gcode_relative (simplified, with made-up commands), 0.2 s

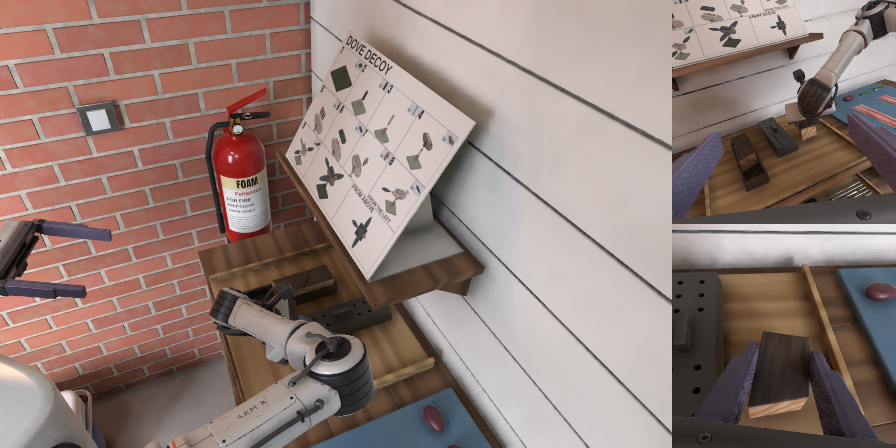R 521 -342 67, 35 -68 -64, -89 -45 0, 51. L 397 89 296, 37 -91 -17, -93 -37 -4, 128. Camera -29 -520 901, 72 24 -64, 33 -94 2

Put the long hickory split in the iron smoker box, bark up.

T1 G91 G1 X4.7 Y-7.1 Z0.4 A0.1 B0.3 C-7.6 S43.1
